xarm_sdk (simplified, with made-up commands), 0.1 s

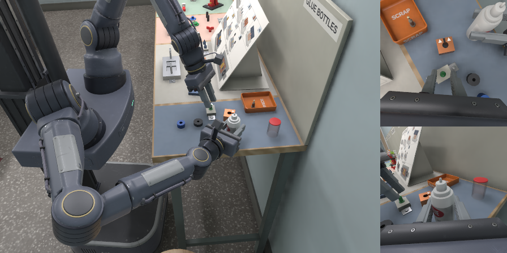R 553 -100 42, 49 85 -17, 87 -50 0, 40. L 472 9 48, 35 -17 -92, -42 -91 0, 28. Base. Camera 486 -771 681, -8 72 -69, 100 8 -3
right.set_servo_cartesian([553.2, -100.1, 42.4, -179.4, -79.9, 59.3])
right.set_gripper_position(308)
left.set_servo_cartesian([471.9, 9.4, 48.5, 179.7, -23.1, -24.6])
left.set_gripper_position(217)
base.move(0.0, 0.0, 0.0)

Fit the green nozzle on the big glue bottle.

right.set_servo_cartesian([553.3, -100.3, 42.5, -179.6, -80.0, 59.5])
right.set_gripper_position(250)
left.set_servo_cartesian([472.0, 9.4, 33.5, 179.7, -23.2, -24.6])
